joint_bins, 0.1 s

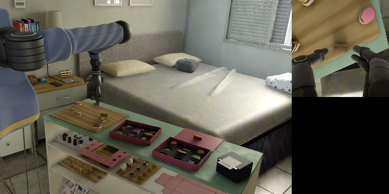R joints 94 4 -115 76 -68 10 107, 831 100 66, -2 -1 -100, 57 82 -2, 72, tips 0 -48 176, 15 47 178, -15 47 178. Torso joints 777. Base. Camera -597 -1173 798, 80 49 -35, 53 -84 5

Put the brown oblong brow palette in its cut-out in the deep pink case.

128 128 128 129 129 126 128 121 128 128 128 128 128 128 128 128 128 128 128 128 128
